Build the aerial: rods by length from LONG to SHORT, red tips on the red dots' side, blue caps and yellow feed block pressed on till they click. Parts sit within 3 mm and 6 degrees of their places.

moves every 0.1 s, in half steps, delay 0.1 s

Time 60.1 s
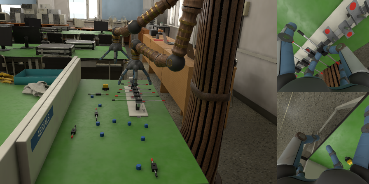C519 R451616824500600500498500400040t500470679i645500657m500529679r355500659e497528731 L501627681501600499489501599014t500516677i616500677m500482677r384500677e561568597

hold
L503512498t500472480m500543465
L503524498t500490494m500517490
L503522498t500501500m499500500
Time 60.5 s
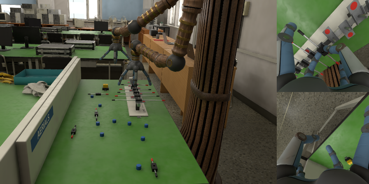C519 R451616824500600500498500400040t500470679i645500657m500529679r355500659e497528731 L501628681500600499489501599014t500516677i616500677m500482677r384500677e561569597

L502514496t500501500m500499500
L503506498t500501499m499499499
L503498498t500501499m500499499
L502486499t500505500i505500497m499494500r494500497
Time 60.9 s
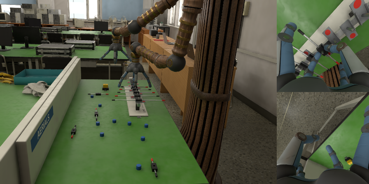C519 R451616824500600500498500400040t500470679i645500657m500529679r355500659e497528731 L501632681501600499489501599020t500520677i616500677m501480678r384500677e562569596

L500472496t500509501i516500491m499491501r484500492
L499458489i517500490m500493501r483500491
L499452473500502500500t500504501i516500490r484500490
L492454440500510500500i513500491r485500489
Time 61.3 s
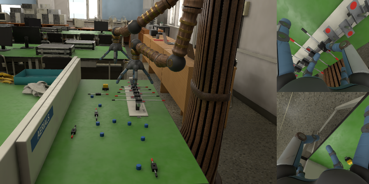C519 R451616824500600500498500400040t500470679i645500657m500529679r355500659e497528731 L500625680500600500489500599036t500528678i631500668m500472678r369500669e562569596

L483460409500520500500i510500493r488500491
L474468386500534500500i508500494r493500494
L467478376500548500500i505500496r497500497
L457488375498556501500r498500498
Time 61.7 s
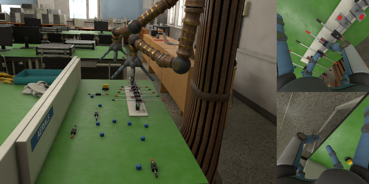C519 R451616824500600500498500400040t500470679i645500657m500529679r355500659e497528731 L497618663500600501504499600037t500529678i643500660m500472678r356500659e568570589

L450494375497558499500r495500496
L441500379497558499500
L434506383498556501500r498500498
L425514388498556501500
